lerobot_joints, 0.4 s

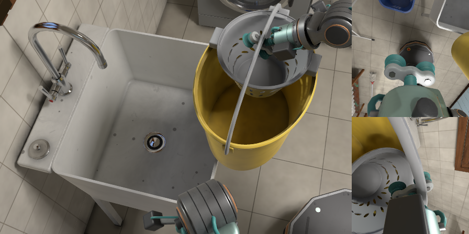R joints 165 25 61 100 71 -17 -107, 536 -185 1264, 79 -5 -62, 62 -2 79, 40. L joints 156 6 5 59 -48 -100 50, 545 226 1238, 0 0 -100, 0 -100 0, 40. Torso joints 543. Camera 507 353 1989, 19 -41 -89, -96 -26 -8
{"right_j1.pos": 164.8, "right_j2.pos": 25.3, "right_j3.pos": 61.3, "right_j4.pos": 99.5, "right_j5.pos": 71.0, "right_j6.pos": -16.5, "right_j7.pos": -107.1, "right_grip.pos": 100, "left_j1.pos": 155.9, "left_j2.pos": 6.3, "left_j3.pos": 4.6, "left_j4.pos": 59.4, "left_j5.pos": -48.4, "left_j6.pos": -100.2, "left_j7.pos": 49.6, "left_grip.pos": 100, "t1.pos": 542.9}

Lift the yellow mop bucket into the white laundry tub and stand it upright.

{"right_j1.pos": 155.5, "right_j2.pos": 23.9, "right_j3.pos": 58.0, "right_j4.pos": 87.3, "right_j5.pos": 61.5, "right_j6.pos": -8.5, "right_j7.pos": -117.0, "right_grip.pos": 100, "left_j1.pos": 156.1, "left_j2.pos": 6.4, "left_j3.pos": 4.6, "left_j4.pos": 59.6, "left_j5.pos": -48.5, "left_j6.pos": -100.2, "left_j7.pos": 49.6, "left_grip.pos": 100, "t1.pos": 542.8}
